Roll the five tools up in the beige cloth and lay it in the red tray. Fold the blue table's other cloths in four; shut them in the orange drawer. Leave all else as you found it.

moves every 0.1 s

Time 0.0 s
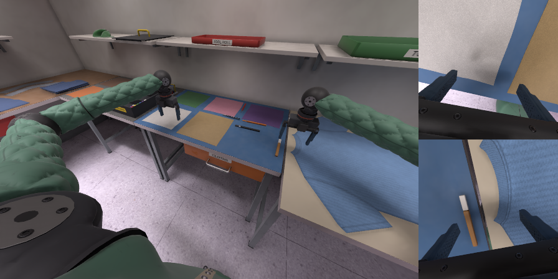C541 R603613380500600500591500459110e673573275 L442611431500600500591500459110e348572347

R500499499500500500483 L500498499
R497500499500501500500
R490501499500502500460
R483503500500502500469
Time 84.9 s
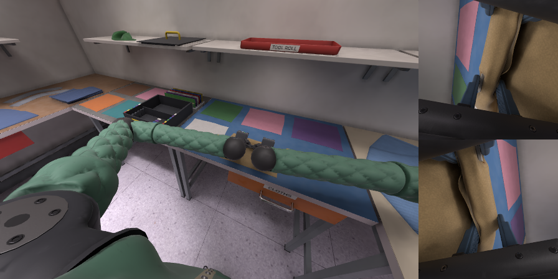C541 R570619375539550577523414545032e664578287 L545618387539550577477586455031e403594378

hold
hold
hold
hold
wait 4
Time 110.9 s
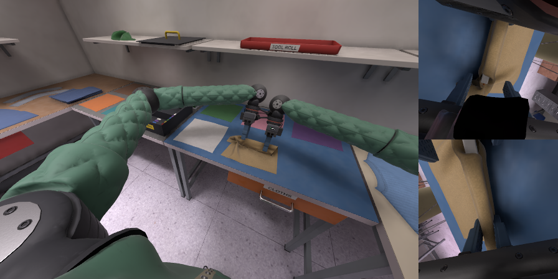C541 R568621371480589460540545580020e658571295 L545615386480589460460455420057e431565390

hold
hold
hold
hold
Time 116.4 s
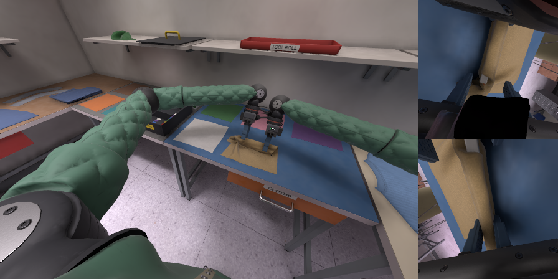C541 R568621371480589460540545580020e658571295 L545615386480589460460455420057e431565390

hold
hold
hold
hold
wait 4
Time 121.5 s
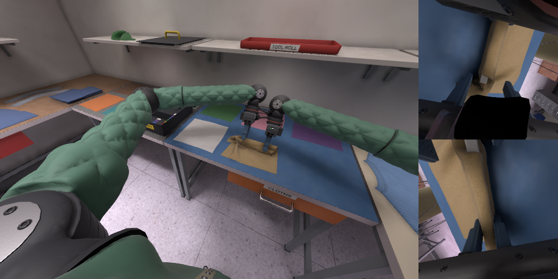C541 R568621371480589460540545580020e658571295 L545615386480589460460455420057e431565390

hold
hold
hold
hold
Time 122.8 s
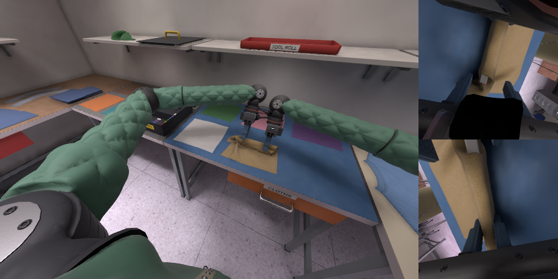C541 R568621371479588458539547579020e658571295 L545614386480589460460455420057e431565390

R501498501491500505500 L497494502504500498500
R501498501491500505500e491507508 L497492503505500497500
R501498501491500504500 L497491503505500497497
R501497501492500504500e491499510 L496491502505500497500
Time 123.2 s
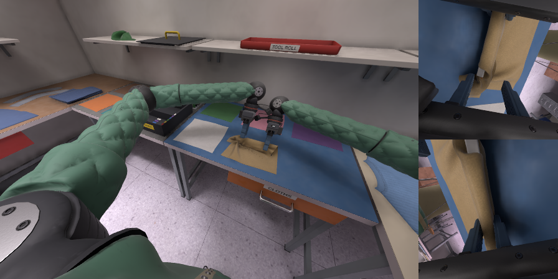C541 R569621372473580446536560572020e655574297 L543612388483592466458462417051e427563390

R501498502492500505500 L496492503506500498497
R502497502491500505500e491495510 L496492503506500498500
R502499501491500504500e490490512 L496492503505500497497
R502497502492500504500e490489512 L496493503505500497500
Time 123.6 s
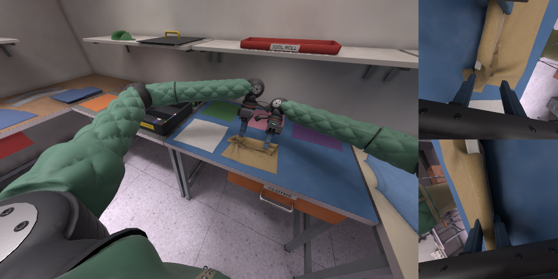C541 R569621373469571437532571563020e653570300 L542609389486595473457470415045e424560389

R501498502491500504500e488498512 L495494503506500497500
R501498501492500504510 L494496501506500498500
R501497500495500503507 L493498502505500498500
R500496498498500501514 L493499502505500497500
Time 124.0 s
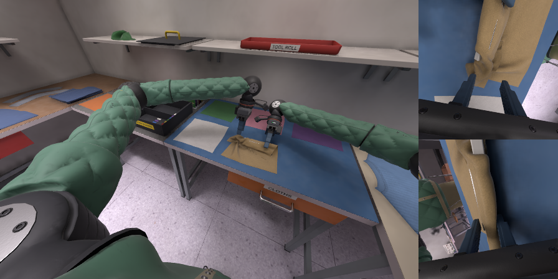C541 R570621374465562430528579555030e651569303 L539608391490598481456479413045e419559388

R499496497 L492499502505500497497
R499496497 L491499501506500497500
R501494501 L492500502506500497500
R504492504501500500503 L492500502505500498500
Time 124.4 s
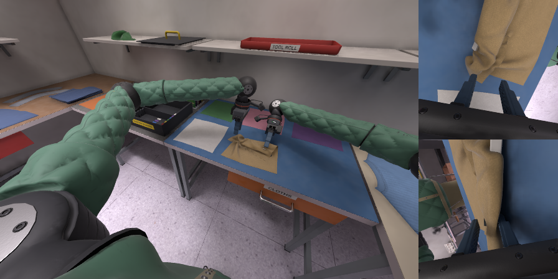C541 R570619374465561429528579555034e651569303 L536608392495599489455488411042e413559387

R506489508 L492499502505500498500
R506487510 L492499502505500497500
R505488509503500499500 L493499501505500497500
R504490505506500497500e497490504 L493499501505500498497
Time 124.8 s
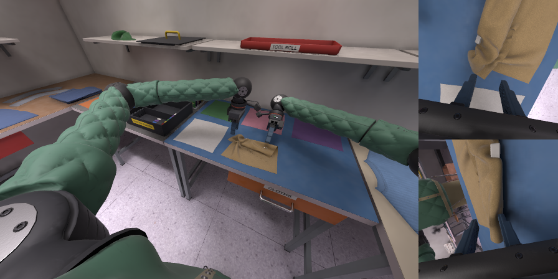C541 R572615378465563431528578556037e650566304 L532609393498600496455496411042e408559385

R504492500510500495500 L495499501504500499500
R502495496513500494500 L497499500502500499497
R502496494515500493500
R502496495515500493503
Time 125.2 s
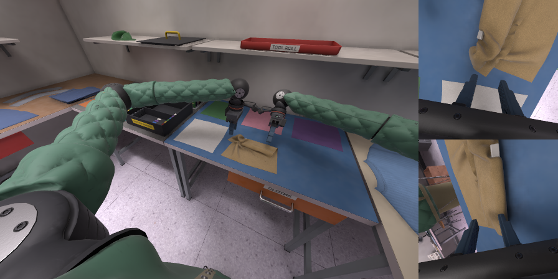C541 R573613378471577443534564569037e654560301 L531609394500600500455500411039e405559385

R502496495514500493500e509488491
R502496495514500493500e508486492
R502494495515500493500 Le503500501
R502494496515500493500
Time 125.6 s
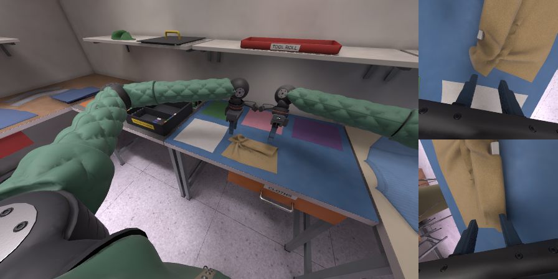C541 R573612376480590460540544580040e659553296 L531609394500600499455500411039e405559385

R502494495514500493500
R502496495514500493500
R503494496515500493500
R502494496514500493500
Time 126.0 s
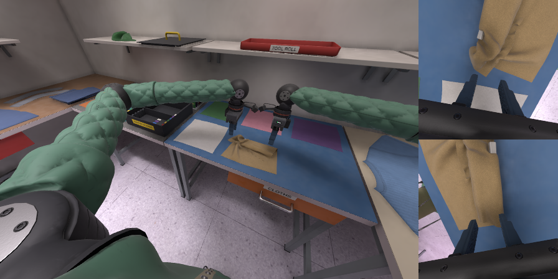C541 R574611375490598480543522587040e663549291 L531610394500600500455500411039e405559385

R502495496513500493500
R502495496512500494500
R501496497509500496500
R501496497506500497500
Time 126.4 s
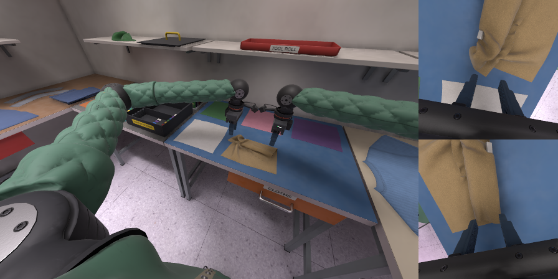C541 R575610374498600497545503589040e666546287 L531610394500600500455500411039e405559385

hold
hold
hold
R495500498501500500497 L500500500
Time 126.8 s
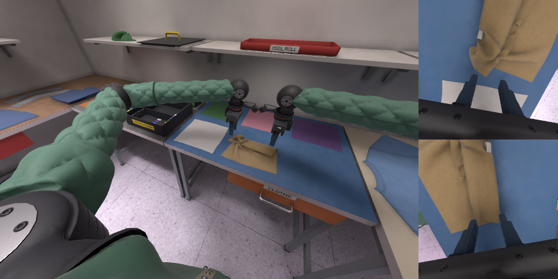C541 R575609373500600500545500590040e666545287 L531610394500600500455500411039e405559385

R489501496502500499491 L500502500
R483502495503500499500 L500505501
R480502495503500498486 L499506502501500500497
R478503495503500498500 L499507502
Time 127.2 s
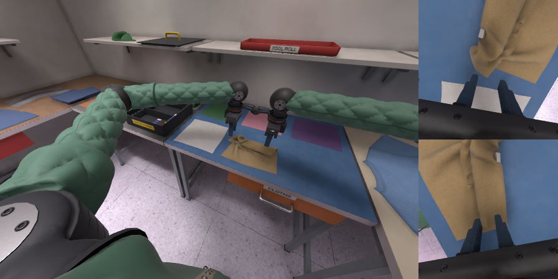C541 R567611372502600503545496589025e664545290 L530613395500600500455500411036e405560385

R477503494504500499493 L500507501
R478504493504500499500 L500508501
R478504493503500498494 L500507502
R477504494503500498500e486501516 L499507502
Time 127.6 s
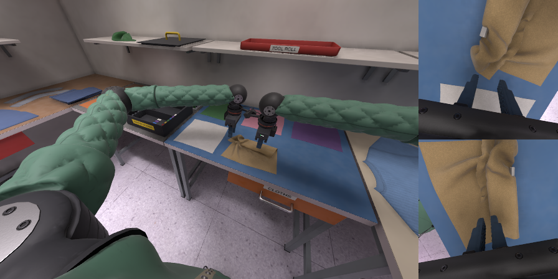C541 R558613370505600508544490589012e660546295 L530617397500600500455500411036e405562385

R477503495504500499496e486500515 L499507502
R478502494504500499500 L500507501500500500497
R478502493503500499495 L500507501
R479504494503500498500 L500508500
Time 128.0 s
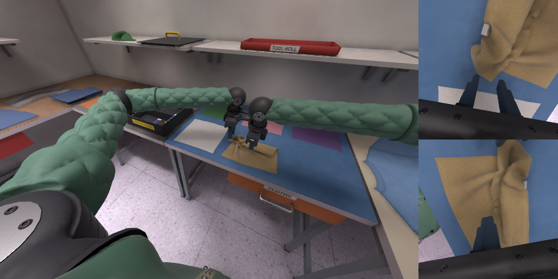C541 R548614368507599513544485588000e655545300 L530620398500600500455500411033e405564384

R480507495503500499500 L500508500
R485512497 L500508499
R490517498 L501508499
R494519499 L501507499
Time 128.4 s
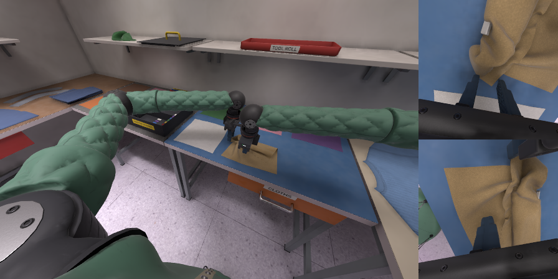C541 R543621367507599515544483588000e651548304 L530624398500600500455500411033e405566384

R496518499 L501506499
R498513499 L500503499
R499509498 L500502499
hold
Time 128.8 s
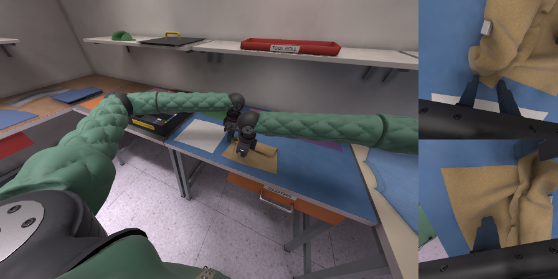C541 R542626367507599515544483588000e650552306 L530626398500600500455500411033e405567384

R500501499
R500501499
hold
L500500499500500500495
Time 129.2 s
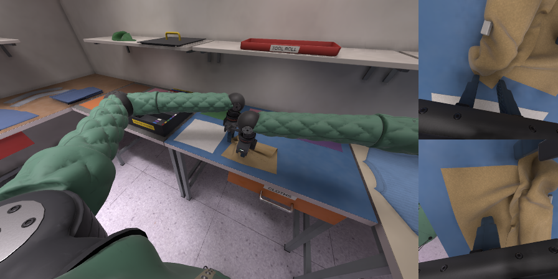C541 R542626367507599515544483588000e650552306 L530626398500600500455500411033e405567384

hold
hold
hold
L500500498500500501494
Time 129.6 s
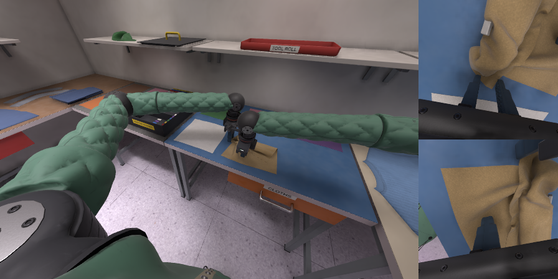C541 R542626367507599515544483588000e650552306 L530626398500600500455500411023e405567384

hold
hold
L500500499500500500495
hold
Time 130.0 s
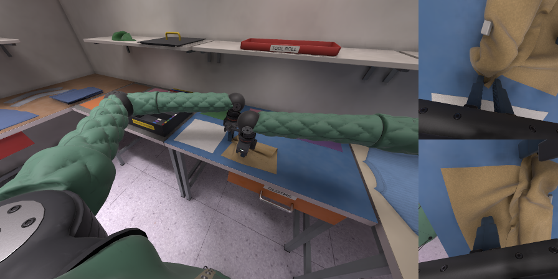C541 R542626367507599515544483588000e650552306 L530626398500600500455500411018e405567384

hold
L500500499500500500495
hold
L500500498500500500496
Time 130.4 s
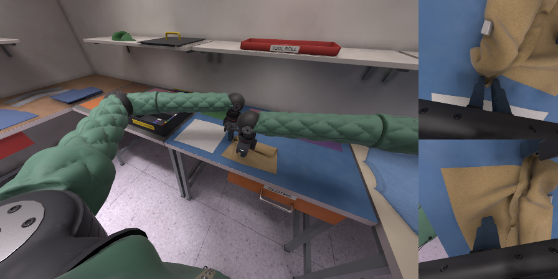C541 R542626367507599515544483588000e650552306 L530626398500600500455500411010e405567384

hold
L500500499500500501497
hold
hold
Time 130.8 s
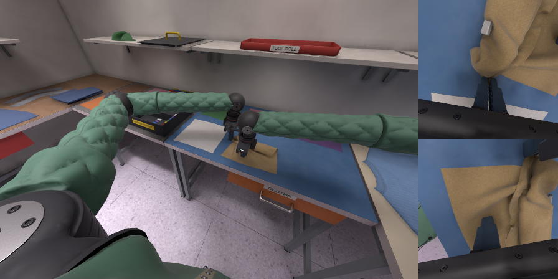C541 R542626367507599515544483588000e650552306 L530626398500600500455500411004e405567384

hold
L500500499500500500495
hold
hold
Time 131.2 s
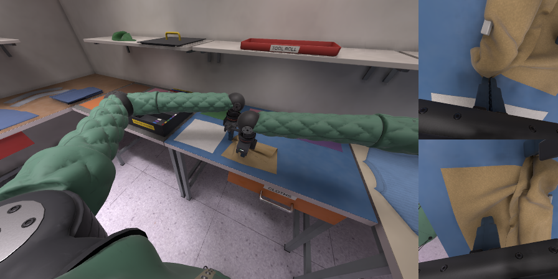C541 R542626367507599515544483588000e650552306 L530626398500600500455500411002e405567384

hold
hold
hold
L500497499e503499501
L500495500e503498501
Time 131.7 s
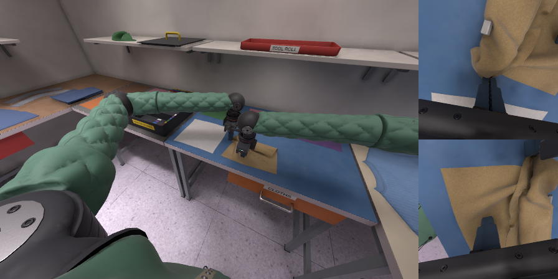C541 R542626367507599515544483588000e650552306 L530626398500600500455500411002e405567384

L501491501e505496502
L501488502e505497502
L501486503
L501488503
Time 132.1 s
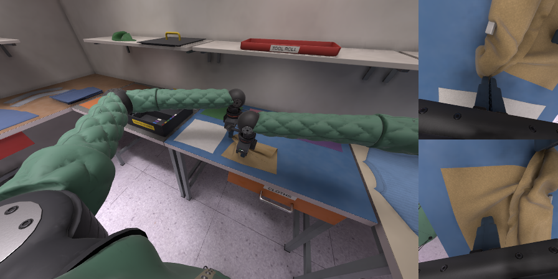C541 R542626367507599515544483588000e650552306 L530622399500600500455500411002e405564384

L502490503
L503491505
L504491507
L504492508
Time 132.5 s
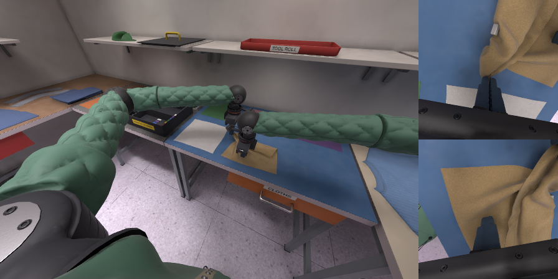C541 R542626367507599515544483588000e650552306 L531619402500600500455500411002e406563385

L504493508
L504493508
L505493508
L505493508
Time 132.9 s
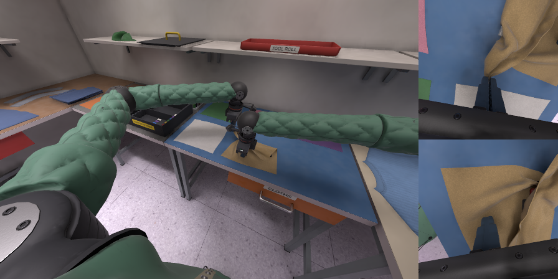C541 R542626367507599515544483588000e650552306 L533616406500600500455500411002e408562386

L504493507
L503494506
L503495505
L503496503
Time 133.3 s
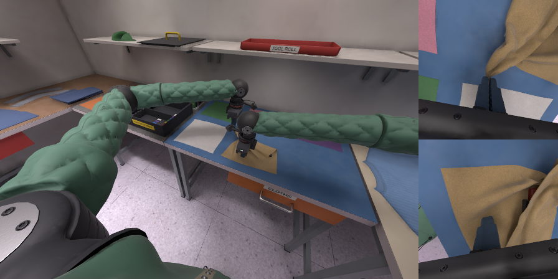C541 R542626367507599515544483588000e650552306 L534615409500600500455500411002e410561386

hold
hold
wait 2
R501495499500500500510
R502489498
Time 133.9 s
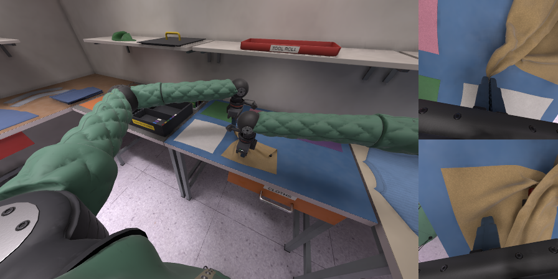C541 R542626367508599515544483588004e650552306 L534614409500600500455500411002e410561386

R504483498e502491498 Le504503501
R507481496500500500505
R513485495498500501500
R519491494496500502505
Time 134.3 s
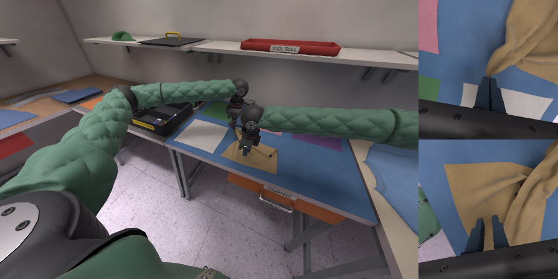C541 R545620366507599514544484588015e653548303 L534614409500600500455500411002e410561386

R523494494495500503500
R524496494495500503505
R525496494495500502500
R523496493495500502503
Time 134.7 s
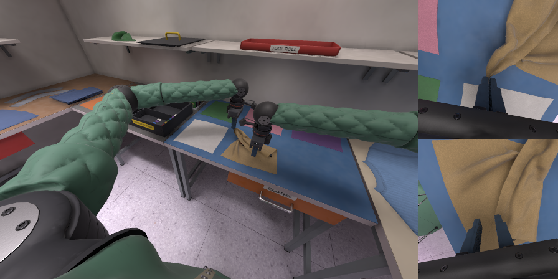C541 R554618364503600507544492589025e660549295 L534614409500600500455500411002e410561386

R521496494495500502500
R519497495496500502500e511502487
R515497495497500502500
R510498496
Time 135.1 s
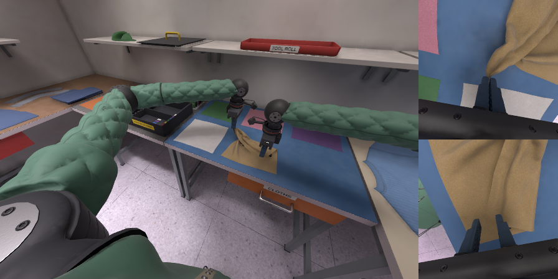C541 R562617362500600501545499589028e665548289 L534614409500600500455500411002e410561386

R505498498499500500500 L500498499
R502499499499500500503
hold
hold
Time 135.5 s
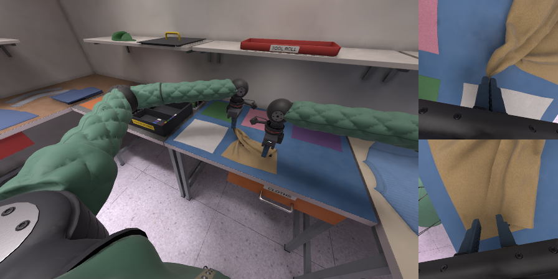C541 R564617362500600500545500589031e665549288 L534614409500600500455500411002e410561386

R500498499
hold
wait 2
R500503499
R501507500501500500497
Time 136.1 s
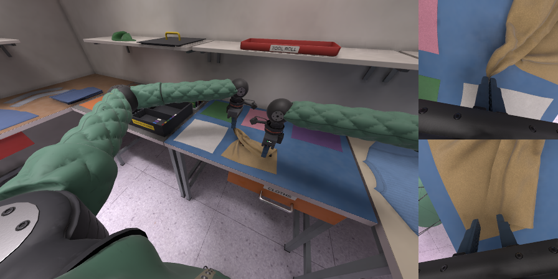C541 R564617362500600500545500589031e665549288 L534614409500600500455500411002e410561386

R502511501
R502513501
R501514500
R501513500
